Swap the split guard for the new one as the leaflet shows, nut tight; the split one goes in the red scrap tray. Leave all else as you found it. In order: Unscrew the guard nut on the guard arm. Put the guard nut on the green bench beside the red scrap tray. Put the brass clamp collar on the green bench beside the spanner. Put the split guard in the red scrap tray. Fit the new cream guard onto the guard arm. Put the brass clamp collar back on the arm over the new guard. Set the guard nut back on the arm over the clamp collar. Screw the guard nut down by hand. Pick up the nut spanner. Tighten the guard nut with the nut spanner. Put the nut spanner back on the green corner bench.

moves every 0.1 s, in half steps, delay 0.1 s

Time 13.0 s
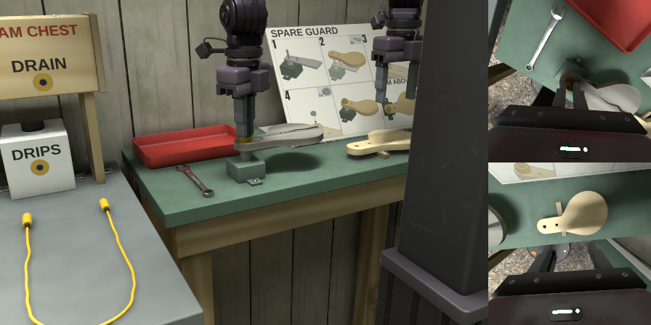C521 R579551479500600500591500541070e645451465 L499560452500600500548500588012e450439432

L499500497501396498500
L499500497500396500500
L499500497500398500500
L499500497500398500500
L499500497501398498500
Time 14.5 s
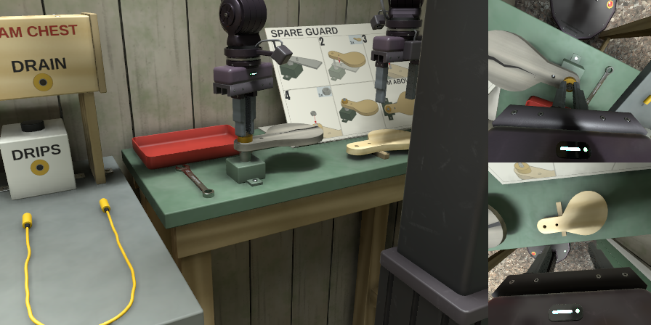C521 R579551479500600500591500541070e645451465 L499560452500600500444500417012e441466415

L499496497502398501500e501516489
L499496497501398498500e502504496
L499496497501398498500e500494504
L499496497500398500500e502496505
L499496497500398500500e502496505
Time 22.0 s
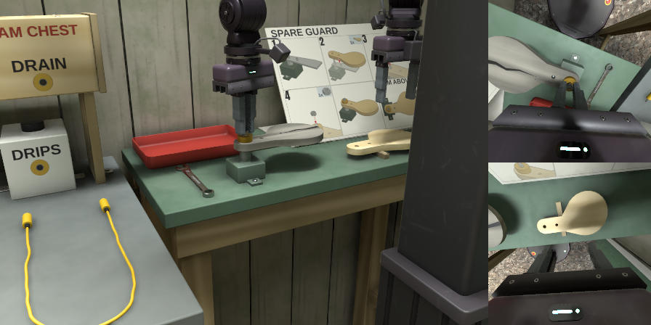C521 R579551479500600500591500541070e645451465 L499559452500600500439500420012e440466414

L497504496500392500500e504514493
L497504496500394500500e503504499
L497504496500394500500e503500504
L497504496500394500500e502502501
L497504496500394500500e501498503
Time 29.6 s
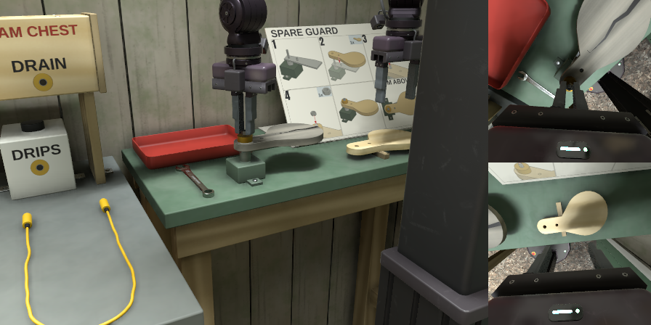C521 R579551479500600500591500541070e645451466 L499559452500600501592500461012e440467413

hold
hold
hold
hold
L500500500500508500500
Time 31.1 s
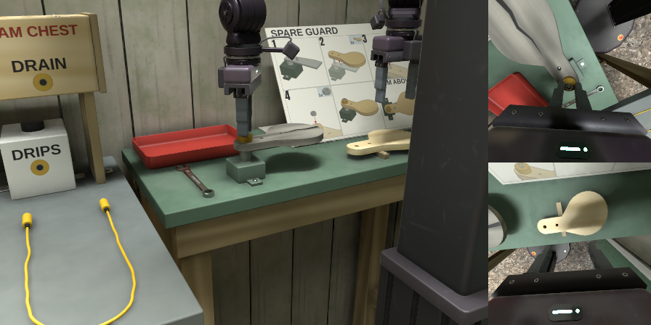C521 R579551479500600500591500541070e645451466 L499559452500600500470500405020e441456421

L499498497500604500500e512470521
L499498497500604500500
L499498497500604500500e514464522
L499500497500606500500
L498498499500606500500
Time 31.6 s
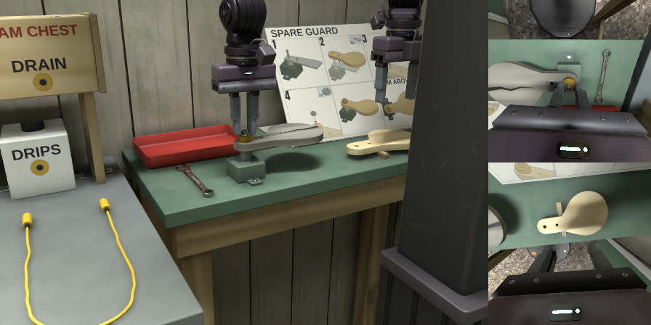C521 R579551479500600500591500541070e645451465 L499559452500600500403500474020e444447426

L499498497501604498500e511480510
L499498497501604498500e503490504
L499500497500604500500e502500501
L499500497500606500500e500502500
L499498497500604500500e504498502
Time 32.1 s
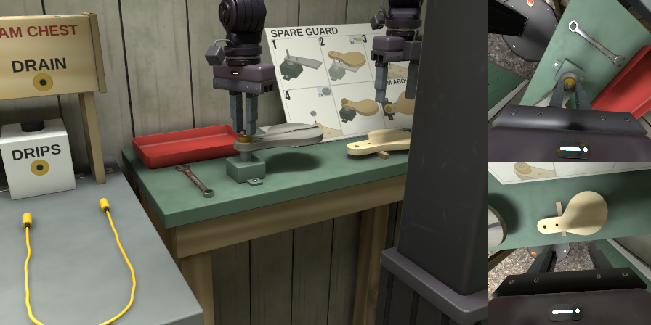C521 R579551479500600500591500541070e645451466 L499559452500600500427500568020e446442429

L499498497500604500500e502500501
L499498497500606500500e500504500
L499500497500606500500e502500501
L499498497500604500500
L499498497500604500500
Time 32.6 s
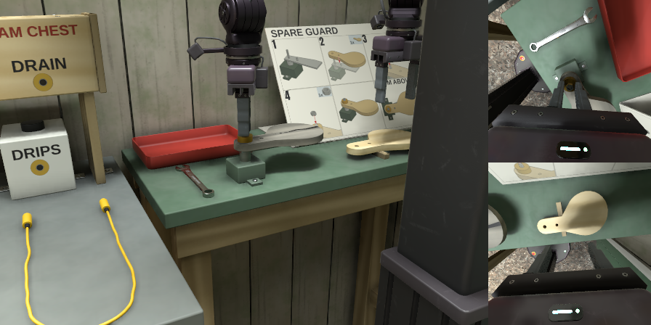C521 R579550479500600500591500541070e645451465 L499559452500600500518500598020e446442429

L499500497500598500500
L499500497500560500500
L499498497500520500500
hold
L497498496500500500480
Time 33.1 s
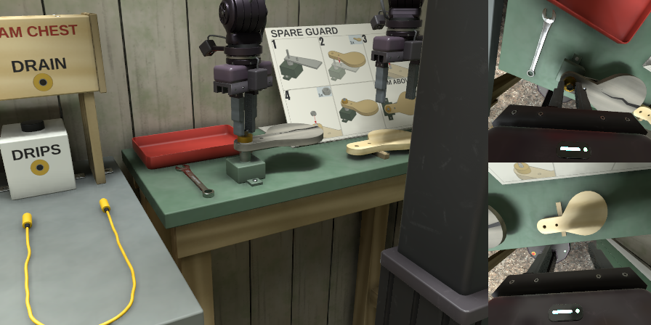C521 R579551479500600500591500541070e645451465 L499559452500600500569500573020e450437432

hold
L499500497
hold
L498500495
hold
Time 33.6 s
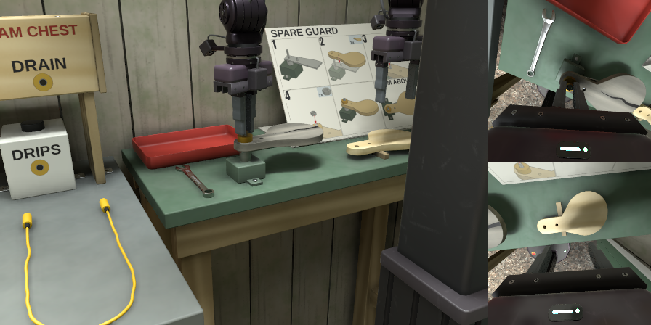C521 R579551479500600500591500541070e645451466 L499559452500600500569500573012e450436432

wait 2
L498500495500456500500
L498500495500410500500
L498500495500394500500
L498500495500394500500
L498500495500396500500
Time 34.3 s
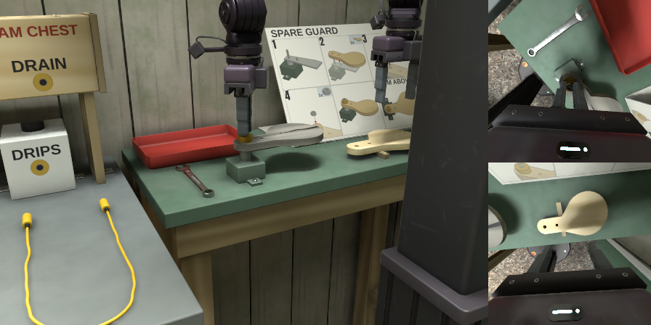C521 R579551479500600500591500541070e645451466 L499559452500600500512500599012e447442430

L500500496500396500500
L499500497500394500500
L499500497501394498500
L499500497501394498500
L497500496500394500500
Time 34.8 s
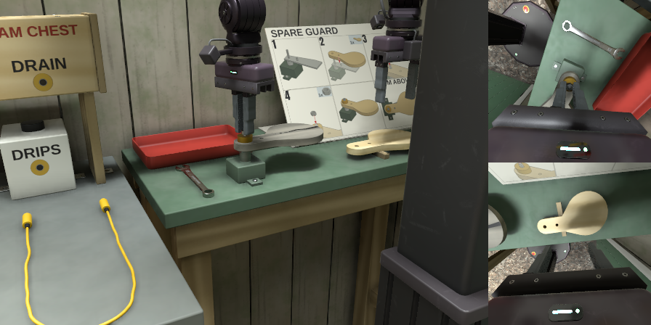C521 R579551479500600500591500541070e645451465 L499559452500600500416500555012e442453422

L497500496500396500500e495524487
L497500496500396500500
L497500496500396500500
L497500496500396500500
L497500496500394500500
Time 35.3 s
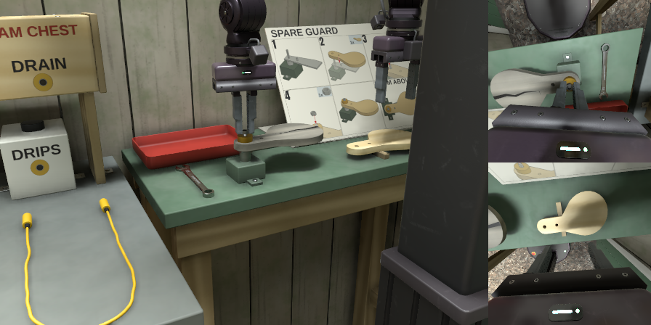C521 R579551479500600500591500541070e645451465 L499559452500600500405500468012e440459419

L497500496500394500500
L497500496500396500500
L497500496500396500500
L497500496500396500500e505514494
L497500496500396500500e505498504
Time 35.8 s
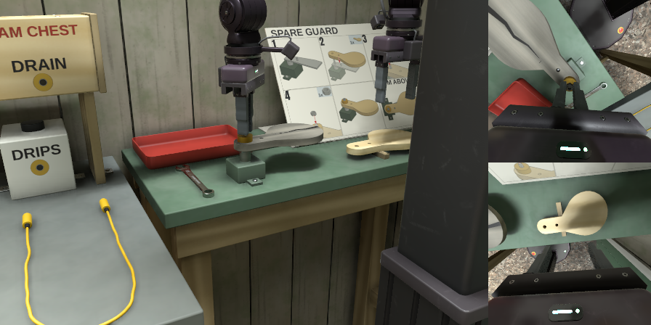C521 R579551479500600500591500541070e645451466 L499559452500600501476501403012e440467413

L497500496498396499500e503500504
L497500496498394499500e502498505
L497500496500394500500
L497500496500396500500e503500504
L498500495500396500500
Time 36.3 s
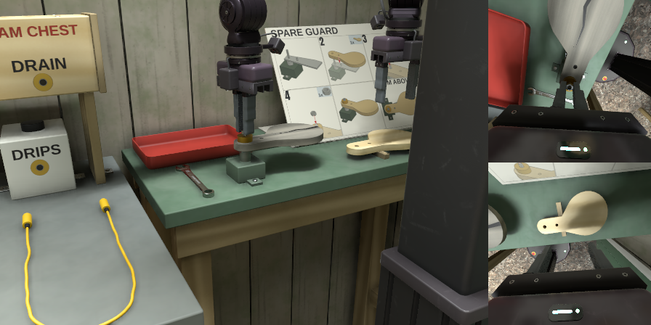C521 R579551479500600500591500541070e645451466 L499559452500600501570500428012e440467413

L498500495500402500510e502494505
L498500495498440499508
hold
L498500495500498500500
L499498497500508500500
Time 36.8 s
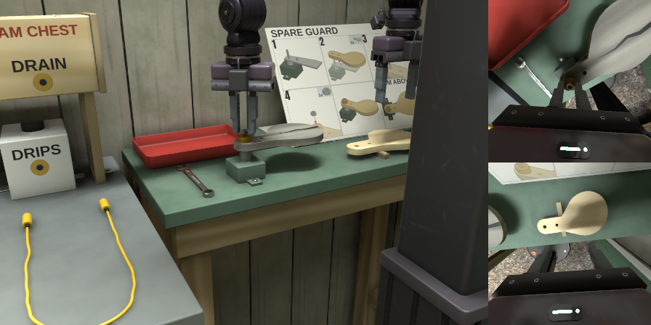C521 R579551479500600500591500541070e645451466 L499559452500600500597500477020e440467413

L501498498500546500500e502484514
L501498498500584500500
L500498500500602500500
L499500497500606500500
L499498497500604500500e502470519
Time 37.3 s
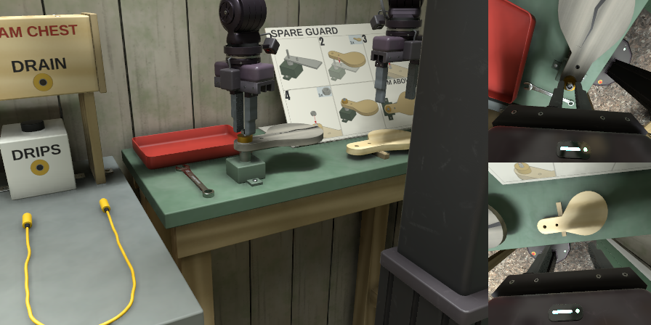C521 R579551479500600500591500541070e645451465 L499559452500600500564500424020e440463416

L499498497500604500500
L499498497500606500500
L499500497500604500500e506470521
L499498497500604500500
L499498497501604498500
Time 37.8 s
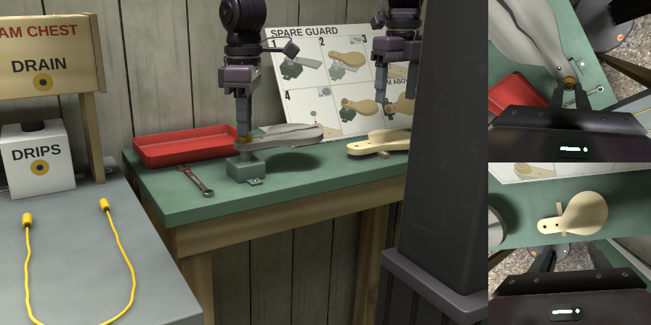C521 R579551479500600500591500541070e645451465 L499559452500600500461500408020e442453423

L499498497501606498500
L499500497500606500500e514464522
L499498497500604500500
L499498497500604500500
L499500497500604500500
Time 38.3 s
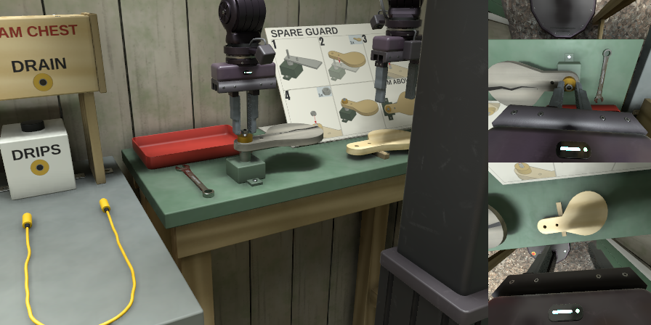C521 R579551479500600500591500541070e645451465 L499559452500600500403500474020e444446427

L498498499500604500500e511484510
L499498497500606500500e502498501
L497498496501604498500e500498500
L497500496501604498500e500500500
L499498497500604500500e499506497
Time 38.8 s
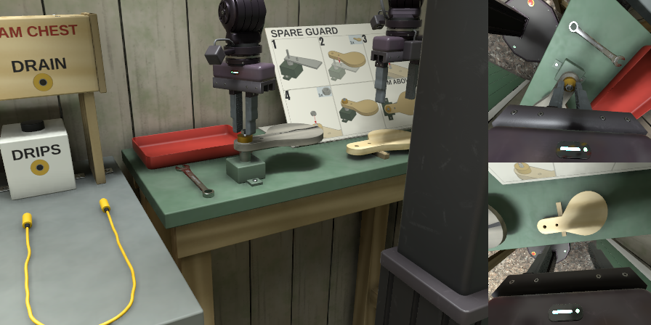C521 R579551479500600500591500541070e645451466 L499559452500600500427500568020e446442429

L502498496500606500500e502502501
L501500498500606500500e502500501
L499500497500604500500e503496504
L497498496500604500500e502496501
L499498497500606500500
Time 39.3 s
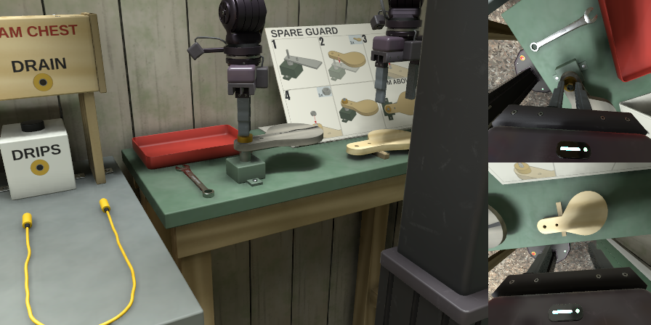C521 R579551479500600500591500541070e645451465 L499559452500600500518500598020e446442429

L499500497500598500500
L499500497500560500500
hold
hold
L499498497500500500480
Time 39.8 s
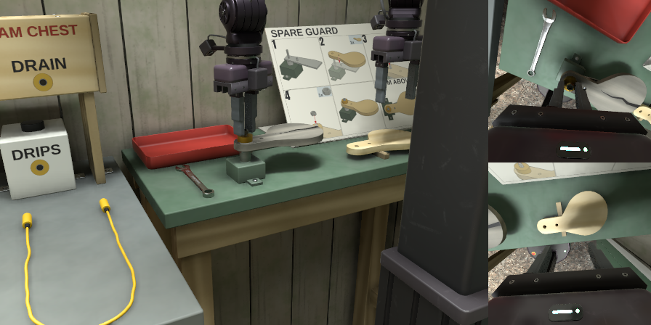C521 R579551479500600500591500541070e645451465 L499559452500600500569500573020e449438431

hold
hold
hold
L497500496
hold
hold
